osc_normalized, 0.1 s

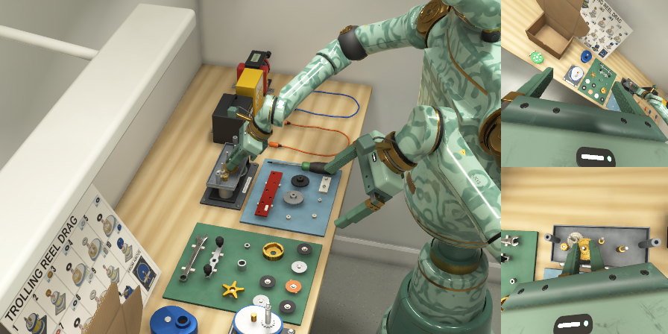R 538 -331 96, 57 -5 -82, -10 -99 -1, 18. L 391 306 518, 66 -17 -73, -2 -98 21, 110. Base. Camera 636 1298 1396, -7 -77 -63, -99 10 -1

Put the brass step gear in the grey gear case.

[-0.013, -0.003, 0.056, 0.000, 0.000, 0.000, 0.68, 0.000, 0.000, 0.000, 0.000, 0.000, 0.000, -1.00, 0.000, 0.000, 0.000]
